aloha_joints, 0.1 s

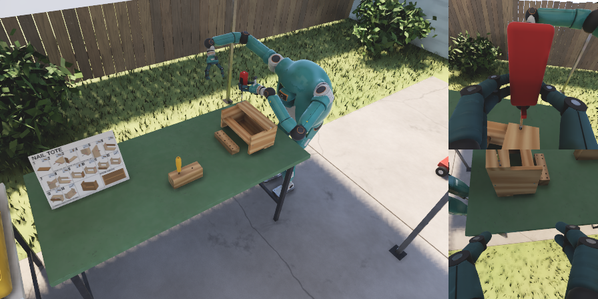R joints 88 105 -67 85 142 -82 1, 466 -416 249, 10 60 -80, 99 -5 9, 106, tips 0 -62 146, 12 61 147, -12 61 146. L joints 80 39 -42 123 66 -40 103, 414 -149 313, 15 -97 -21, -99 -15 1, 35, tips 0 28 146, 12 -24 145, -12 -24 145. Torso joints 424. Base. Camera 1506 1246 1359, -42 -60 -68, -84 53 5
[1.391, 0.684, -0.739, 2.139, 1.153, -0.696, 1.802, 0.28, 0.000, 0.028, 0.146, 0.012, -0.024, 0.145, -0.012, -0.024, 0.145, 1.530, 1.835, -1.167, 1.477, 2.476, -1.439, 0.020, 0.84, 0.000, -0.062, 0.146, 0.012, 0.061, 0.147, -0.012, 0.061, 0.146, 0.424, 0.000, 0.000, 0.000]

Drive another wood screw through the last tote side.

[1.388, 0.686, -0.751, 2.131, 1.167, -0.697, 1.785, 0.16, 0.000, -0.012, 0.126, 0.012, 0.007, 0.131, -0.012, 0.009, 0.130, 1.531, 1.834, -1.165, 1.474, 2.475, -1.441, 0.021, 0.85, 0.000, -0.063, 0.145, 0.012, 0.061, 0.147, -0.012, 0.061, 0.147, 0.424, 0.000, 0.000, 0.000]
